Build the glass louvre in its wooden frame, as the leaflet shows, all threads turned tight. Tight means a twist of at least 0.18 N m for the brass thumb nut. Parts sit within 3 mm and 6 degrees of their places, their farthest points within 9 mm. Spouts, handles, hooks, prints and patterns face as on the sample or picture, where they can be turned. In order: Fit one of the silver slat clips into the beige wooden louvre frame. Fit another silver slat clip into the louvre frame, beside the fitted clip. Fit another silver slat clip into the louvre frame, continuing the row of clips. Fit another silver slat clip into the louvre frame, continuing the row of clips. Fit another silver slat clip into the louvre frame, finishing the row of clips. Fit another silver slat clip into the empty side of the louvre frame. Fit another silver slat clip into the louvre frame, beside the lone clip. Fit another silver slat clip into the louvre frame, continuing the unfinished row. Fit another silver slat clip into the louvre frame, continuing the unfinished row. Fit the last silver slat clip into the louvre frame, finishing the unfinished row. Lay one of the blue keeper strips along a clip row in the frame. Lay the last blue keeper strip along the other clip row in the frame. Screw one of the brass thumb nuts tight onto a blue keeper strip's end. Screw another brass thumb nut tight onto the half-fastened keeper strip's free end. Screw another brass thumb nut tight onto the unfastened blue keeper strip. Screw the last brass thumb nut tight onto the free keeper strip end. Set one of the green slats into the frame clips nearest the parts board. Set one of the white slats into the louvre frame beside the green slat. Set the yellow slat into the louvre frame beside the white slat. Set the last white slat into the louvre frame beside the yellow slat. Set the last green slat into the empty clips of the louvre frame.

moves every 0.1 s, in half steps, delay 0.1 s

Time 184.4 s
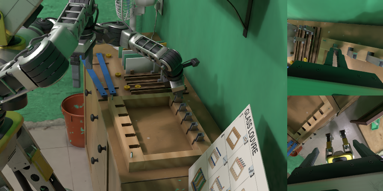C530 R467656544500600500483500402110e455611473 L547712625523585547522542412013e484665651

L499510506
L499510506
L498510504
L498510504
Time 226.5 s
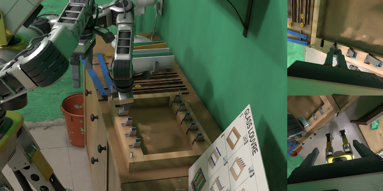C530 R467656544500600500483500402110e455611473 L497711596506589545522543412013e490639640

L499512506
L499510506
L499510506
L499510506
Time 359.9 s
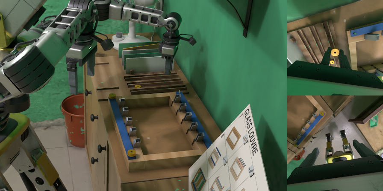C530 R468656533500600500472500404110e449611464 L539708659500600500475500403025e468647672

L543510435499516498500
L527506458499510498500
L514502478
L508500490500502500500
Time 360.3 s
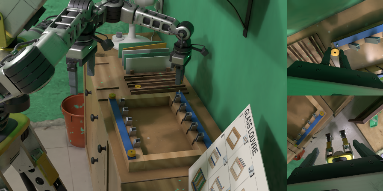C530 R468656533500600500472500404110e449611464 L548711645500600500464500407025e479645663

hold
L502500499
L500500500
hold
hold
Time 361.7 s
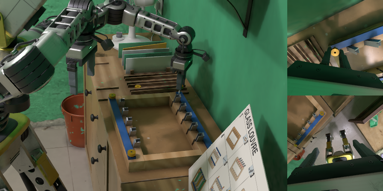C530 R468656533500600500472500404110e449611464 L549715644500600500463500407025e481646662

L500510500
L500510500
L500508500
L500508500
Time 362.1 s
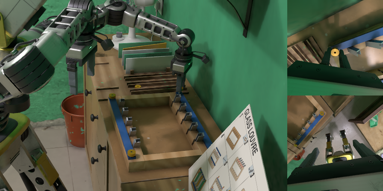C530 R468656533500600500472500404110e449611464 L549717644500600500463500407025e481647662

L500508500
L500510500
L500510500
L500510500
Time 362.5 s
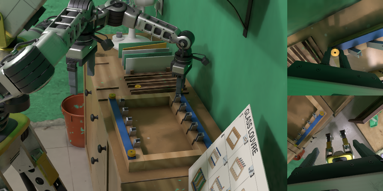C530 R468656533500600500472500404110e449611464 L549719644500600500463500407025e482647662

L500512500
L500502500
hold
hold
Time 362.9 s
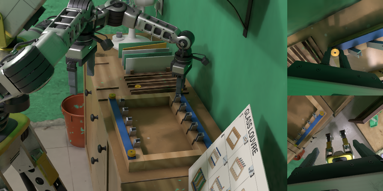C530 R468656533500600500472500404110e449611464 L549719644500600500463500407025e482647662

hold
hold
hold
L499502498500550500500
L499502498500600500500
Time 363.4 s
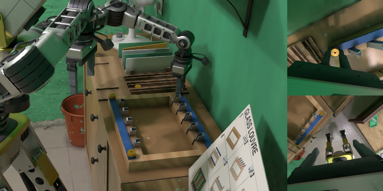C530 R468656533500600500472500404110e449611464 L549719644500600500460500408025e481647662

L499502498500622500500
L497502499500624500500
L497502499500622500500e497498502
L497502499500622500500
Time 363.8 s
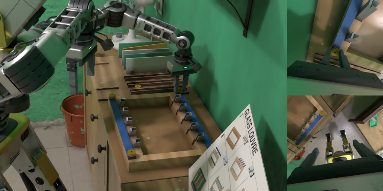C530 R468656533500600500472500404110e449611464 L549719643500600500404500472025e481649662

L497502499500622500500
L497502499498622501500
L498502501498622501500
L498502501500622500500
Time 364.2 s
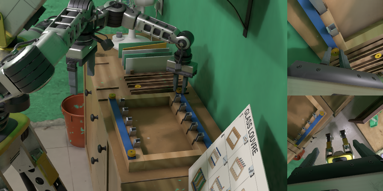C530 R468656533500600500472500404110e449610464 L549719644500600500418500557025e481649662

L498502501500622500500e498500501
L498502501498606501500
L498502501498526501500
L500502500500436500510
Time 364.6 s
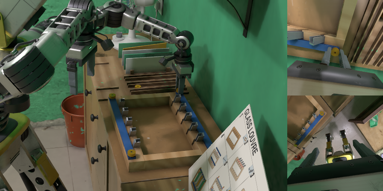C530 R468656533500600500472500404110e449611464 L549719644500600500481500598025e480649663

L500502500500390500508e505496497
L503502501498380501500
L503500501498380501500
L500500500500380500500
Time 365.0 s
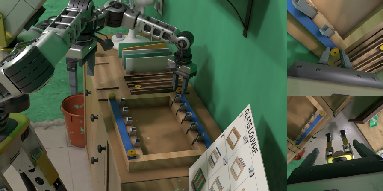C530 R468656533500600500472500404110e449610464 L549720644500600500418500557033e481649662

L500500500500380500500
L500500500500380500500e499490498
L500500500500380500500
L500498500502380499500
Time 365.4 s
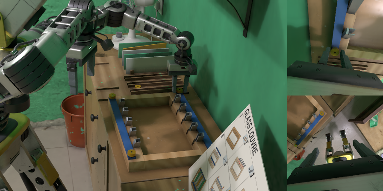C530 R468656533500600500472500404110e449611464 L549720644500600500404500474033e481648662

L500500500500380500500
L500500500500396500500
L500500500500478500500
L500500500500566500467
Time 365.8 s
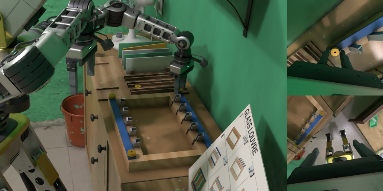C530 R468656533500600500472500404110e449611464 L549720644500600500448500415033e481648662

L500502500500610500500
L500502500500618500500e502500499
L500502500500620500500
L500502500500620500500
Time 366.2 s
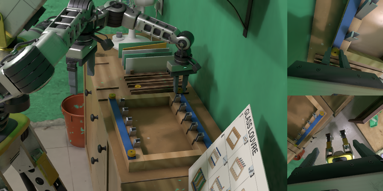C530 R468656533500600500472500404110e449611464 L549720644500600500403500475024e481649662

L499502498500620500500
L499502498500620500500e500500500
L499502498500620500500
L497502499498620501500
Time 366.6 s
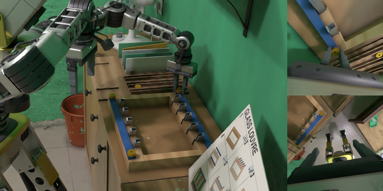C530 R468656533500600500472500404110e449611464 L549720644500600500419500558024e481649662

L497502499498620501500
L497502499500604500500
L497502499500524500500e500498500
L497502499498436501510
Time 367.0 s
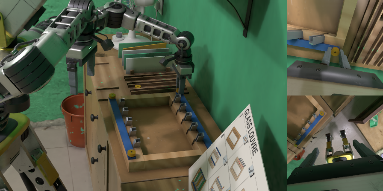C530 R468656533500600500472500404110e449611464 L549720644500600500481500598024e481650663

L497502499498390501509
L498500501500378500500
L500498500500378500500e502494499
L502498499500380500500
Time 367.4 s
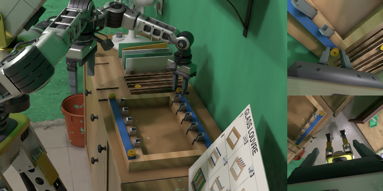C530 R468656533500600500472500404110e449611464 L548720644500600500418500557033e481650663

L502500499500380500500
L500502500500380500500
L501500502500380500500e502496499
L500500500500380500500
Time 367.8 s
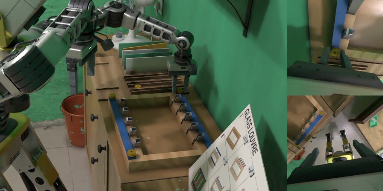C530 R468656533500600500472500404110e449610464 L549720644500600499404500473033e481649662

L500500500500380500500
L498500501501396502500
L500500500500478500500
L502500499500566500466e501496497
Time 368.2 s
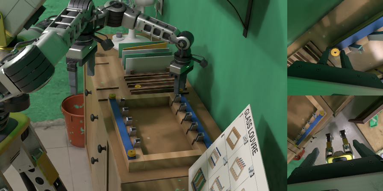C530 R468656533500600500472500404110e449610464 L549720644500600500448500414033e481648662

L500500500500610500500
L500498500500620500500
L500498500500620500500
L499498498500620500500
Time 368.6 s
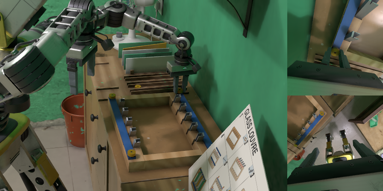C530 R468656533500600500472500404110e449611464 L549720644500600500403500476025e481649662

L499498498500620500500e502498499
L499498498500620500500
L499498498500620500500
L499498498498620501500
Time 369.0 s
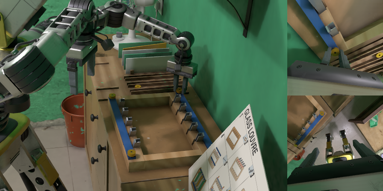C530 R468656533500600500472500404110e449611464 L549720644500600500419500559025e481649662

L497498499498620501500
L497498499500612500500e498498501
L497498499498572501500
L497498499498528501500
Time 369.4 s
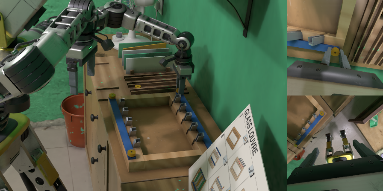C530 R468656533500600500472500404110e449611464 L549720644500600500487500599025e481649662

hold
hold
L497498499498450501510
L497498499498402501508
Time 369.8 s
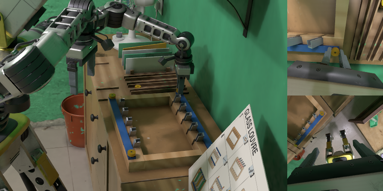C530 R468656533500600500472500404110e449611464 L549720644500600500490500599025e481649662

L497498499500380500500
L498500501500378500500e500496500
L500498500500380500500
L500496500500380500500
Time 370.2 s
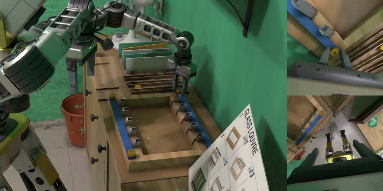C530 R468656533500600500472500404110e449611464 L549720644500600500418500557033e481649662

L500498500500380500500
L501500502500380500500e499492498
L501500502500380500500
L502500499500380500500
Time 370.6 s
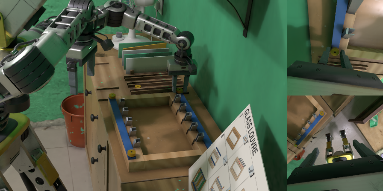C530 R468656533500600500472500404110e449611464 L549719644500600500404500474033e481648662

L499500498500380500500
L500500500500396500500
L500500500500478500500
L500500500500566500467
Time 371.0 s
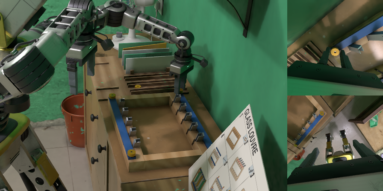C530 R468656533500600500472500404110e449611464 L549719644500600500448499415033e481648662

L500500500500610500500e502500499
L500500500500618500500
L500500500499620498500
L500500500499620498500
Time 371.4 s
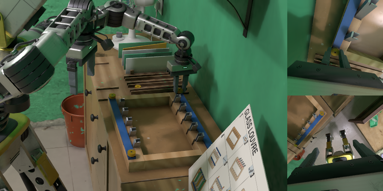C530 R468656533500600500472500404110e449611464 L549719644500600500403500475025e481648662

L500500500500620500500e502500499
L500502500500620500500
L500502500499620498500
L498502501500620500500
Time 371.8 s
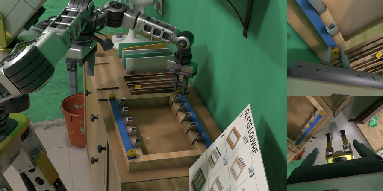C530 R468656533500600500472500404110e449610464 L549719644500600500419500559025e481649662

L498502501500620500500e498500501
L500502500498604501500
L500502500498524501500
L498502501500436500510
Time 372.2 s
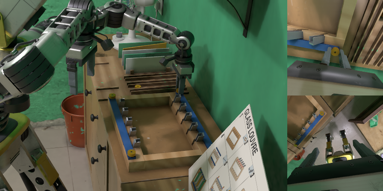C530 R467656533500600500472500404110e449611464 L549719644500600500481500598025e481649662

L498502501500390500508e500496500
L500500500499380498500
L502498499499380498500
L500500500500380500500
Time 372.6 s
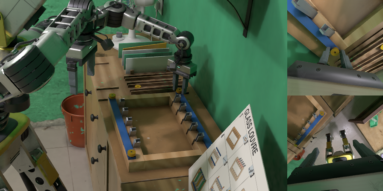C530 R468656533500600500472500404110e449610464 L549720644500600500418500557033e481649662

L500500500498380501500e501492497
L500500500500380500500
L500498500500380500500
L500498500500380500500
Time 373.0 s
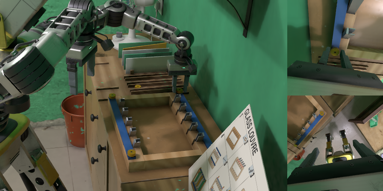C530 R468656533500600500472500404110e449611464 L549720644500600500403500474033e481648662

L500500500500380500500
L500500500500396500500
L500500500500476500500
L500500500500564500467
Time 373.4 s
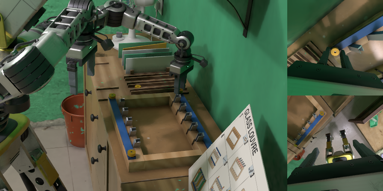C530 R468656533500600500472500404110e449611464 L549720644500600499448500415033e481648662

L500502500500610500500e503498498
L500502500500620500500
L500502500500622500500
L500502500500620500500
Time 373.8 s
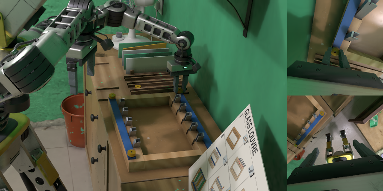C530 R468656533500600500472500404110e449610464 L549720644500600500403500475024e481648662

L499502498500620500500
L499502498500620500500e502500499
L499502498500620500500
L499502498500620500500
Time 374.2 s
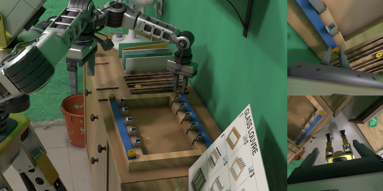C530 R468656533500600500472500404110e449611464 L549720644500600500419500559024e481649662

L497502499500620500500
L497502499498604501500
L497502499498524501500e502498499
L497502499500436500510
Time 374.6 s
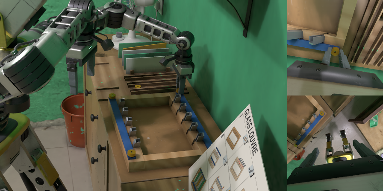C530 R468656533500600500472500404110e449611464 L549720644500600500481500598024e481650662

L497502499500388500509
L498500501500378500500
L500500500500380500500e499492498
L500500500500380500500
